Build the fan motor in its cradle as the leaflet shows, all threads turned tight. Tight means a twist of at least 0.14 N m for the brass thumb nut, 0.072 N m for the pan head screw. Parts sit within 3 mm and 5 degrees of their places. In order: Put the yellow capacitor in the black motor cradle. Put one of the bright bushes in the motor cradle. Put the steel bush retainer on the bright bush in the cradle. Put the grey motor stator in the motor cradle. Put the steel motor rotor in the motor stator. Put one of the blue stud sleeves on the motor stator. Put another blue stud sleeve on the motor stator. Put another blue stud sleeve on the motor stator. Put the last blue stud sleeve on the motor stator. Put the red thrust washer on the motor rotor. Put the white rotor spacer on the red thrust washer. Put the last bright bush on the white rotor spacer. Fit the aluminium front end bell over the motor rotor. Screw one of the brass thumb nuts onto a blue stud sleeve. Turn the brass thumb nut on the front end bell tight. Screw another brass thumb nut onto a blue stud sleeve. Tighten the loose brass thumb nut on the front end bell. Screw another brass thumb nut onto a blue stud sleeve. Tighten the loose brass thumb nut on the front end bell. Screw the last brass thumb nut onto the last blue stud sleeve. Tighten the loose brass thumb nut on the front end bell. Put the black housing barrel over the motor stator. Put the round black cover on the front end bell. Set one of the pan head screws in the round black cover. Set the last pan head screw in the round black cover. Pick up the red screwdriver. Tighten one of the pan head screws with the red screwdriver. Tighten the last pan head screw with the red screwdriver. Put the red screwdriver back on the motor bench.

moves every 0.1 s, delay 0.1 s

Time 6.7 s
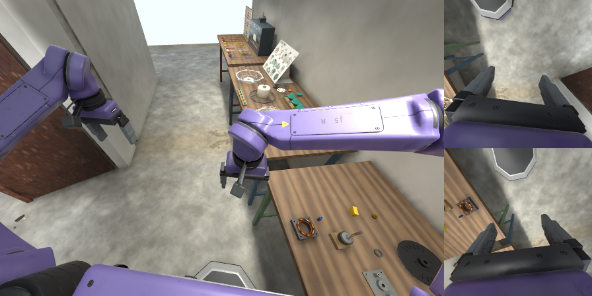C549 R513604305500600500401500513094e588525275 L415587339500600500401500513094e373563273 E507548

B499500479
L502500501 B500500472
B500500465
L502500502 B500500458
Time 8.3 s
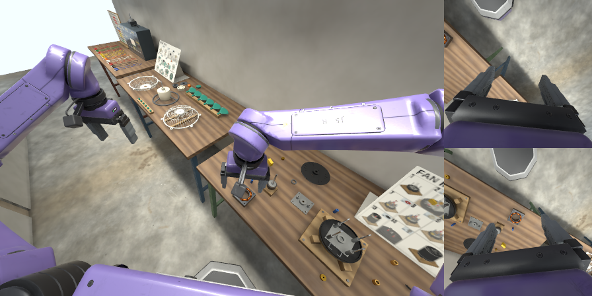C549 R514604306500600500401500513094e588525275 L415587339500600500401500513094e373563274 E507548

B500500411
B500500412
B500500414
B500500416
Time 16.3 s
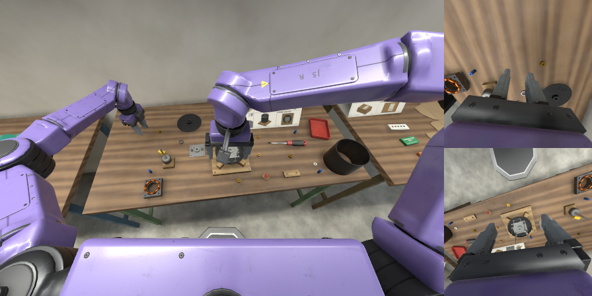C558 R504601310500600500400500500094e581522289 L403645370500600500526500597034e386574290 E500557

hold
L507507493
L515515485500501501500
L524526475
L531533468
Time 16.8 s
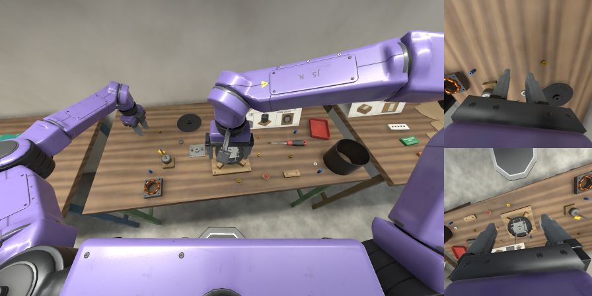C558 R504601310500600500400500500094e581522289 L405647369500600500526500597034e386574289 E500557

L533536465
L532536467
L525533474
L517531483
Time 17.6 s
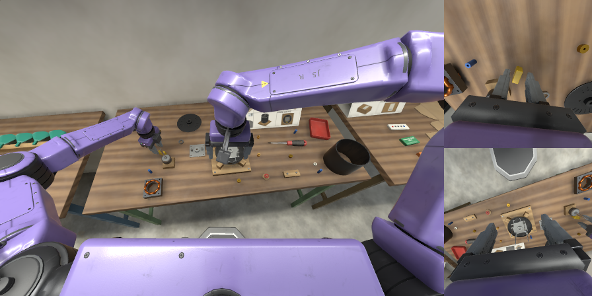C558 R504601310500600500400500500094e581522289 L418665355499600500526500596034e383580285 E500557

hold
hold
hold
L502502500500508500500
L504505501500514500500
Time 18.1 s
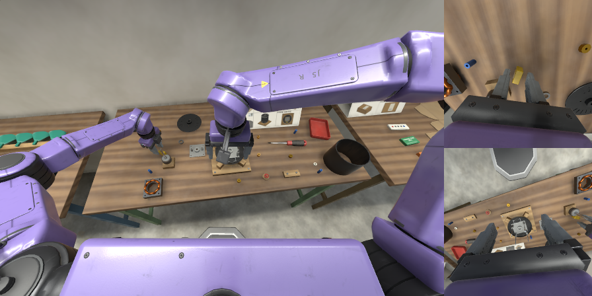C558 R504601310500600500400500500094e581522289 L418665355500600500527500596034e383581285 E500557

L504511501500515500500
L503517501
L501517500
L500514500
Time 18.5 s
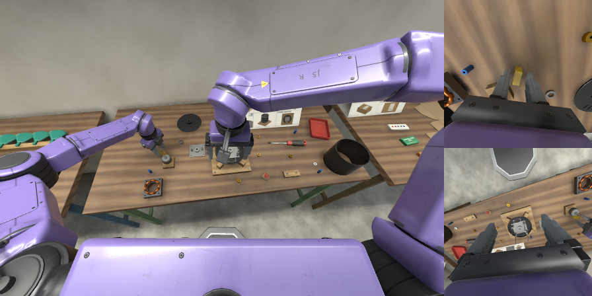C558 R504601310500600500400500500094e581522289 L419669355500600500539500592034e384581286 E500557

L500509500
hold
hold
hold
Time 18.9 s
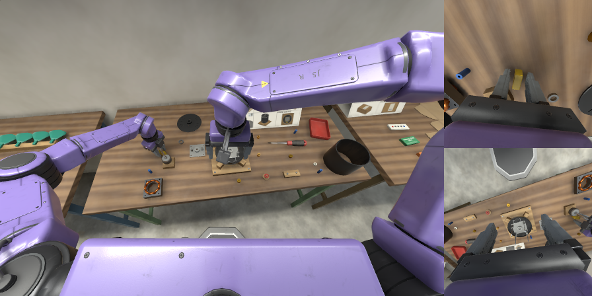C558 R504601310500600500400500500094e582522289 L419672355500600500540500592034e385583287 E500557

hold
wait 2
L500499500500500500466
Le499505497
hold
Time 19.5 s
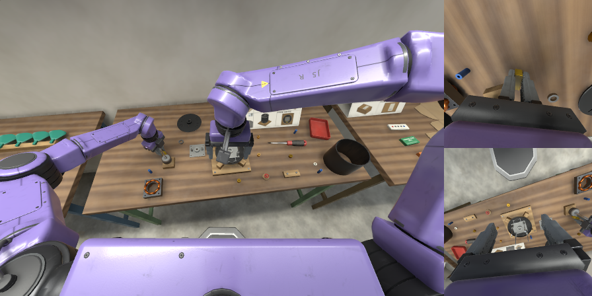C558 R504601310500600500400500500094e581522289 L419672355500600500540500592015e385583287 E500557

L500500499
R506503503500503500500 L500493499
R516508510500509500500 L500480499
R529514517500515500500 L503464499
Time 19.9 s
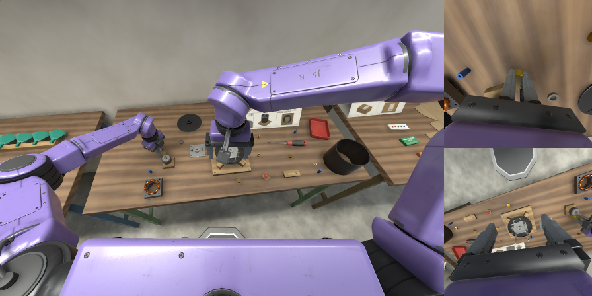C558 R504601310500600500400500501094e582522289 L419671355500600500540500592015e385584286 E500557

R539519523500520500500 L510452499500499500500
R546522527500523500500 L522449496499497500500
R549523529500525500500 L537454492499494500500
R550524530500526500500 L549461489499491500500
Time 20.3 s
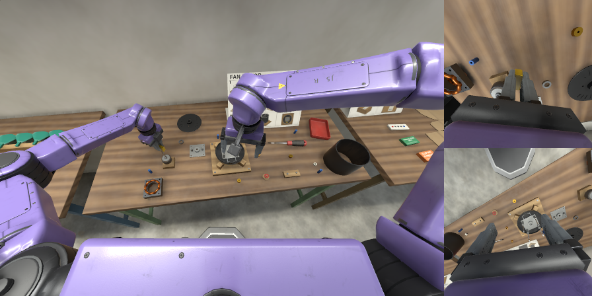C558 R515607317500600500402500522094e589525288 L423657355500600500539500592015e382579285 E500557

R550524530500527500500 L559466487500490500500
R550525529500527499500 L564468486500489500500
R550525529500526499500 L566469486500489499500
R550524529500526499500 L567470485500489499500
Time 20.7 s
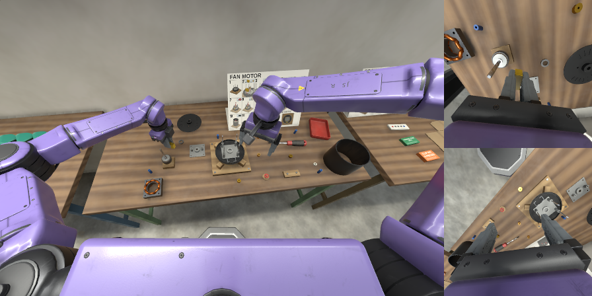C558 R530614326499600500412500548094e598530286 L440647351499600500529500596015e385575288 E500557

R550524530501526499500 L567470486500489499500
R550524530501526499500 L567471485500489500500
R550525530500526500500 L568471485499489500500
R550524529500526500500 L568470485500488500500
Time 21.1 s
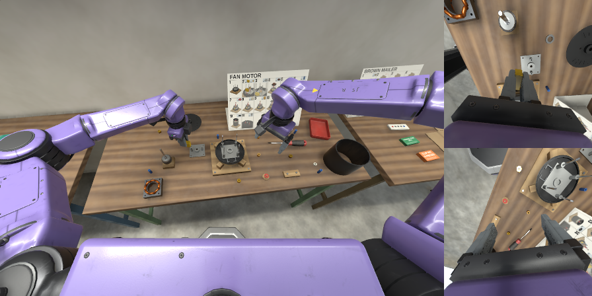C558 R546621335500600500429500570094e604535285 L460638347500600500517500599015e392573295 E500557

R550524530500526500500 L568470485500488499500
R550524529500526499500e508513500 L568473485500488499500
R550524529501526499500 L569477485500488499500
R547523527501525499500 L569486485500489500500
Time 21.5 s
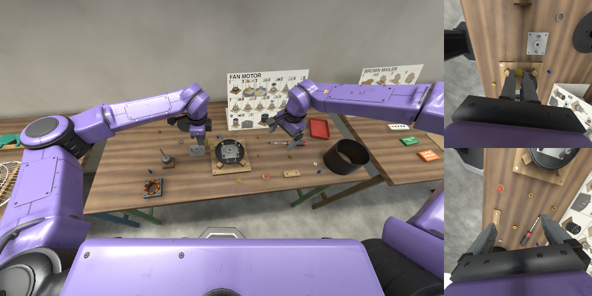C558 R561629345499600499451500587094e608540284 L481629342500600500504500600015e404570303 E500557

R543521525501522499500 L567497485500489500500
R533516519500517500500 L561512487500490500500
L549527489500492499500
R509504506500505500500 L534541492500494499500
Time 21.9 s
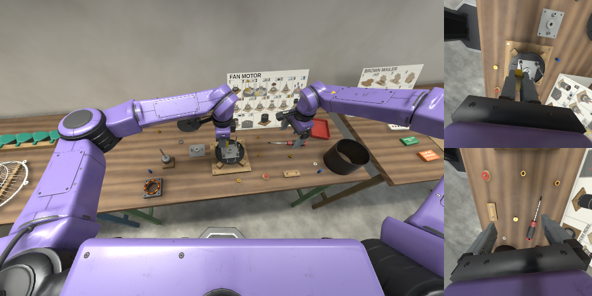C558 R573635352500600500472500596094e609544285 L501628338499600500493500600015e420571309 E500557

R502501502 L518550495
L507553497
L502550499
L501539499
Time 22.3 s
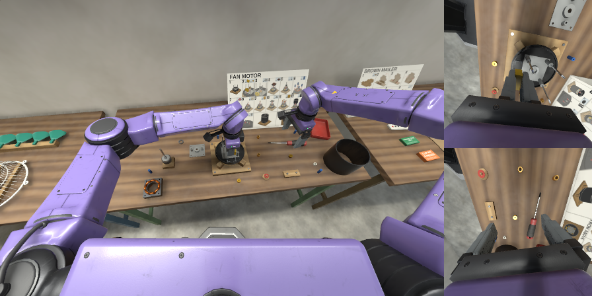C558 R575635353500600500474500597094e609545286 L508642336500600500489500599015e428579310 E500557

L500524500
L500512500
hold
hold
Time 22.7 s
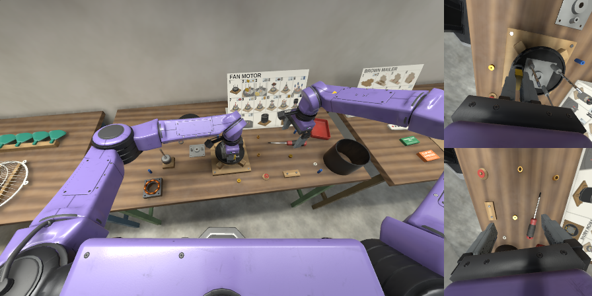C558 R574635353500600500474500597094e609545286 L508650336500600500489500599015e429584309 E500557

hold
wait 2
L500503500506500504500
L499506501512500508500
L499508501512500508500
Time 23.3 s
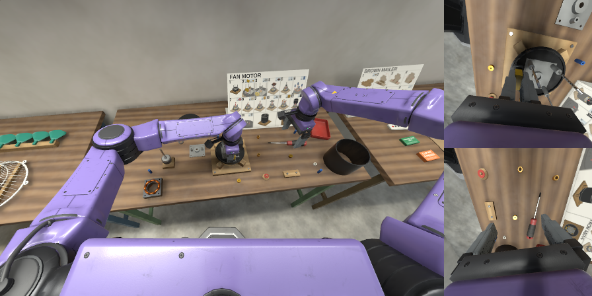C558 R574635353500600500474500597094e609545286 L508651336500600501489499599015e429584309 E500557

L500508501
L501506500
L501505499
L502503498
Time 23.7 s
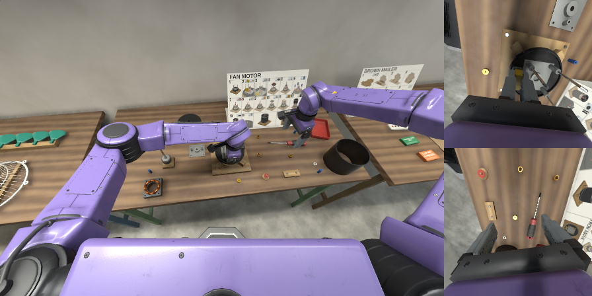C558 R574635353500600500474500597094e609545286 L508653337493599511489488599015e432583309 E500557

L503502497
L504502497
L504503497499500500500
L501504500494500496500
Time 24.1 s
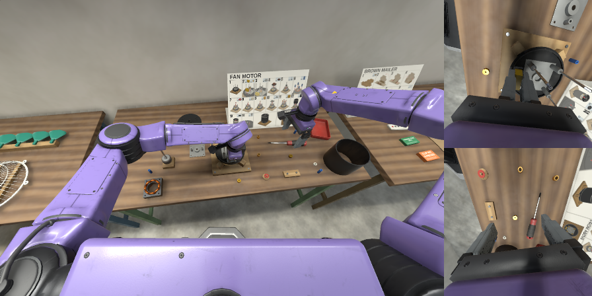C558 R575635353500600500474500597094e609545286 L508654336493599512489488599015e433583309 E500557

L499503501488500492500
L498503501488500491500
hold
R501500499
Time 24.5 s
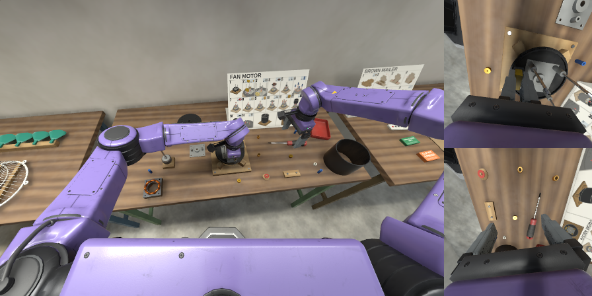C558 R575635353500600500474500597094e609545285 L508655336498600503489497599015e431586308 E500557

hold
hold
hold
hold
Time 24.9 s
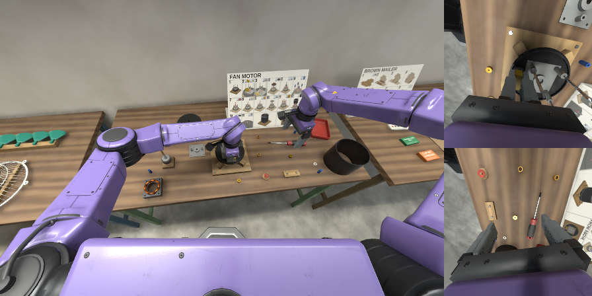C558 R575635353500600500474500597094e609545285 L508655336501600500489500599015e430586308 E500557

hold
hold
L499499499
hold
hold
R499499500 L500500499
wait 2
L500502499
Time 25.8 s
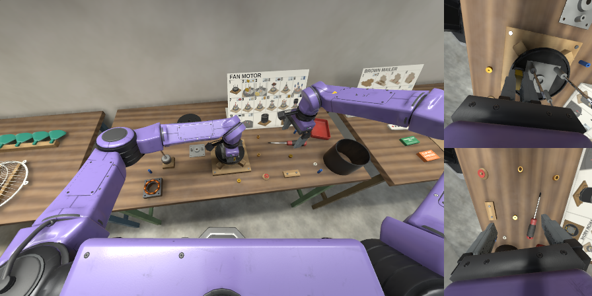C558 R575635353500600500474500597094e609545285 L508655336501600500489500599015e429586308 E500557

L499504499
hold
R499501500500500500482 L499503499500500501510
R490509499500502500500 L499501499499500501507
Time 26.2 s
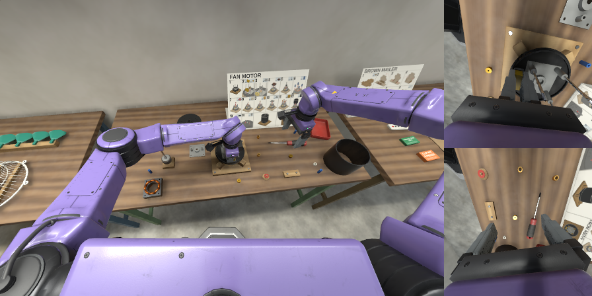C558 R574635353500600500474500597094e609545285 L508656336501600500489500599015e430587308 E500557

R480519499500503500481
R467531499500505500500 L500500500500500500500
R457539500501507500482 L500498500
R451545499501508500500 L500486500
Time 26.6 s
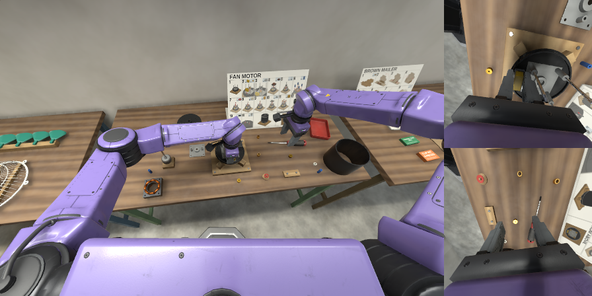C558 R570640353500600500476500597058e607546289 L508656336500600500489500599022e430587308 E500557

R448548498501508500493 L500471500
R450549498500507500500 L500452500
R455548498500507500500 L499441501
R466545498 L496439502500502500500
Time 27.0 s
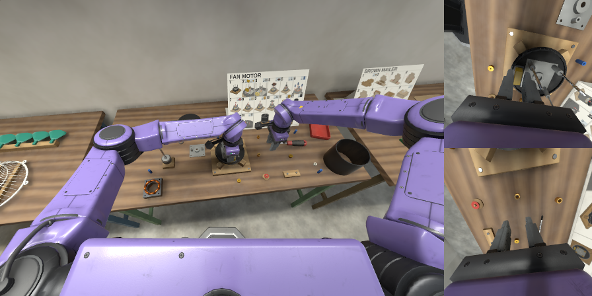C558 R555654353501600500485500599033e598553297 L508650336500600500489500599022e429583309 E500557

R478540499 L491446505499504500500
R489528499 L480461511499510500500
L469477517500515500524
L458492523500520500500
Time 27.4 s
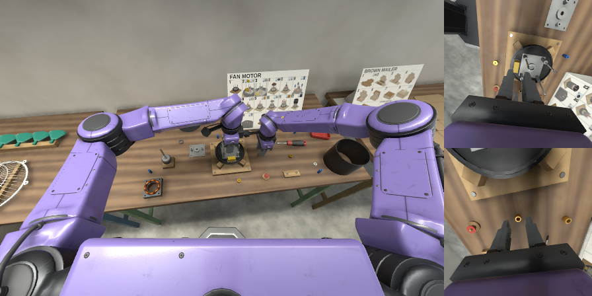C558 R547666352501600499489501599033e591560303 L506633338500600500492500600022e426574310 E500557

L451502527500523500500
L447512530500525500500
L445521531500525501500
L445528531500525501500
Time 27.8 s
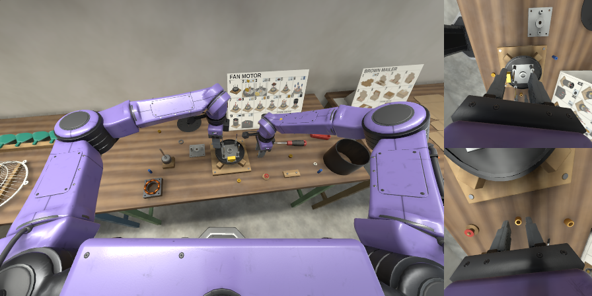C558 R546668352500600500489500599033e590561303 L492631345501600500515500599046e417571308 E500557

L445534531500526501500
L445536531500526500500
L445537531500526500500
L445537531500526500500
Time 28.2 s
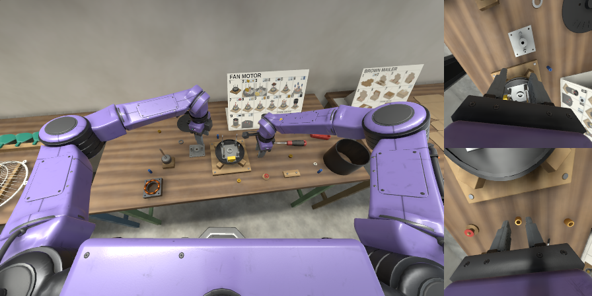C558 R546668352500600500489500599033e590561303 L476641355500600500541500591046e409573305 E500557

L445538531501526500500
L445537531501526500500
L445538530501526500500
L448537528501524500500
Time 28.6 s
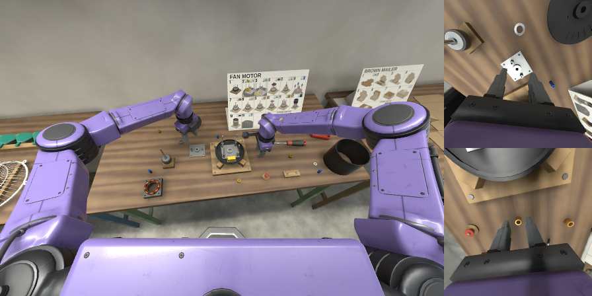C558 R546668352500600500489500599033e590561303 L459652364500600499564500577046e406577303 E500557

L454538525501522500500
L466537519501516500500
L478535512500511501500
L489526506
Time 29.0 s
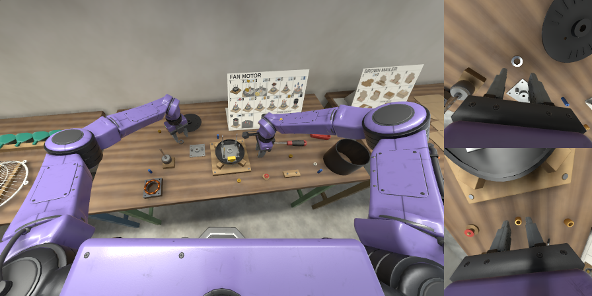C558 R546668352500600500489500599033e591561303 L444664373501600500580500560046e406582303 E500557

hold
hold
L500501500501500500500
L500500500
